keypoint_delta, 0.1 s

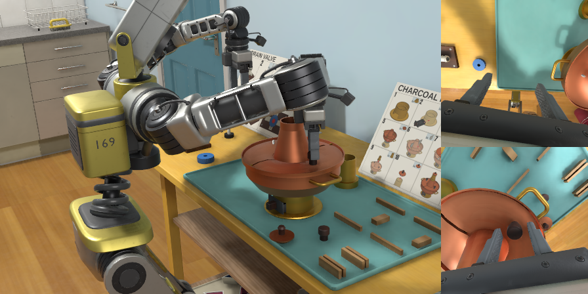R 199 518 1312, 2 100 -1, -6 -1 -100, 46. L 30 444 1651, 0 100 0, 33 0 -94, 79. Base. Camera 712, -2 35 94, 100 6 0

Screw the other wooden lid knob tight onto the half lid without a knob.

R497479494500499501507499501 L500500500
